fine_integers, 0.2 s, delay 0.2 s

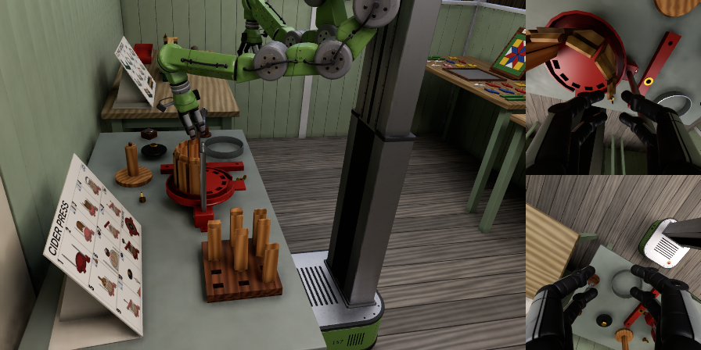R 258 -532 332, 0 0 -100, -53 85 0, 50, tips 18 -33 147, 18 33 147, -18 33 146, -18 -32 146. L 529 -47 227, -26 -7 -96, 25 -97 0, 23, tips 19 18 146, 18 -21 147, -18 -16 147, -18 17 147. Base. Camera 591 1223 765, -20 -85 -48, -98 20 6
25798,-53154,33182,8672,-30163,-37,4999,1843,-3309,14659,1842,3290,14681,-1842,3299,14644,-1842,-3249,14627,52932,-4670,22698,30527,3834,-4233,2289,1865,1822,14628,1842,-2067,14654,-1842,-1647,14689,-1842,1698,14670,0,0,0

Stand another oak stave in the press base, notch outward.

25811,-53135,33186,8671,-30162,-15,5015,1843,-3315,14657,1842,3334,14671,-1842,3341,14636,-1842,-3242,14620,49594,2166,25553,28609,10583,-3285,2246,1863,1821,14618,1842,-1925,14650,-1842,-1852,14695,-1842,1901,14680,-10,-7,-1
